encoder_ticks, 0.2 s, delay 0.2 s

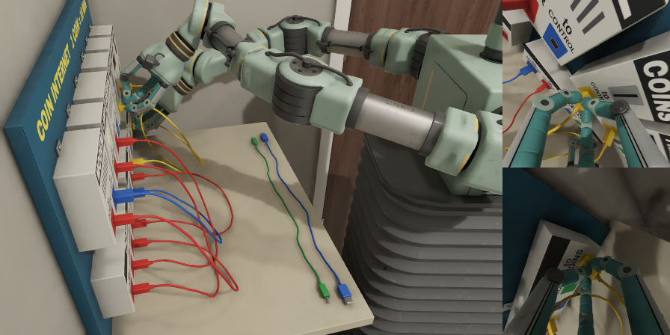R joints 88 38 -98 68 75 -39 -135, 779 -272 956, 77 15 -62, -61 -13 -78, 6, tips 0 1 142, 15 7 146, -13 7 146. L joints 98 -16 -80 39 74 -100 -80, 729 -80 1114, 73 20 -66, 63 17 76, 6, tips 0 1 142, 14 -8 145, -14 -7 145. Torso joints 339. Base. Camera 450 704 1504, 1 -81 -58, -100 -2 0
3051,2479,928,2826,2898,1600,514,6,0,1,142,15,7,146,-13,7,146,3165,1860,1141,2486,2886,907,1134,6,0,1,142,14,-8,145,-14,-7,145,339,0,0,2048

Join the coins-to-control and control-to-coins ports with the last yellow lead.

3048,2470,929,2809,2902,1607,502,0,0,6,139,-1,-1,137,4,-2,136,3164,1857,1139,2456,2875,930,1109,2,0,-6,138,-9,3,131,10,4,130,339,0,0,2048
